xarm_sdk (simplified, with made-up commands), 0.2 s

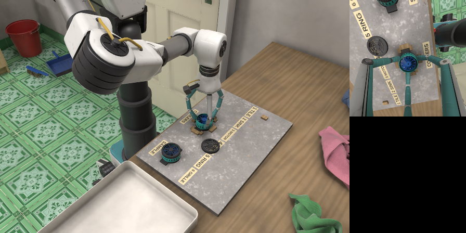R 346 55 40, 0 0 -100, -80 60 0, 51, tips 0 -30 198, 29 17 199, -26 16 199. Base. Camera 854 -524 782, -55 48 -69, 66 75 -1
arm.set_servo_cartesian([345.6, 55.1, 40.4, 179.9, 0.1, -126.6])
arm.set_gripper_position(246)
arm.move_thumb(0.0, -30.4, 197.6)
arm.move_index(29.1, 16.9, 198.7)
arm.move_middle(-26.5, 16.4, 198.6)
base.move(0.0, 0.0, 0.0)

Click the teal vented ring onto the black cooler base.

arm.set_servo_cartesian([345.9, 55.0, 40.5, 180.0, 0.1, -126.6])
arm.set_gripper_position(175)
arm.move_thumb(0.0, 2.4, 187.1)
arm.move_index(-13.8, -7.4, 181.6)
arm.move_middle(15.4, -8.0, 180.6)
base.move(0.1, -0.1, 0.0)
